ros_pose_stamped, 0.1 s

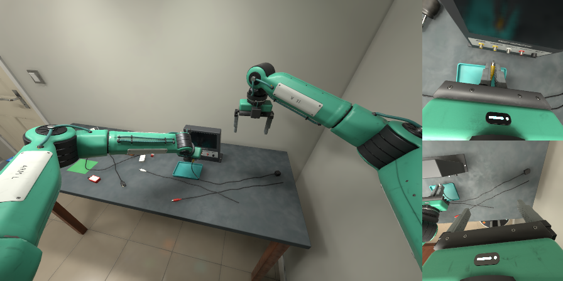R 675 -90 288, 0 0 -100, 0 -100 0, 110. L 715 167 64, 50 -5 -87, -11 -99 0, 10. Camera 143 10 634, 79 9 -61, 11 -99 0
right_pose: {position: {x: 0.6754, y: -0.0900, z: 0.2876}, orientation: {x: 1.000, y: 0.000, z: -0.001, w: 0.001}}
right_gripper: {position: 0.1100}
left_pose: {position: {x: 0.7149, y: 0.1669, z: 0.0641}, orientation: {x: 0.964, y: -0.052, z: 0.259, w: 0.013}}
left_gripper: {position: 0.0099}

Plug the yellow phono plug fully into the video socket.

right_pose: {position: {x: 0.6755, y: -0.0901, z: 0.2875}, orientation: {x: 1.000, y: 0.000, z: 0.000, w: 0.001}}
left_pose: {position: {x: 0.7243, y: 0.1661, z: 0.0639}, orientation: {x: 0.964, y: -0.052, z: 0.261, w: 0.013}}
left_gripper: {position: 0.0000}
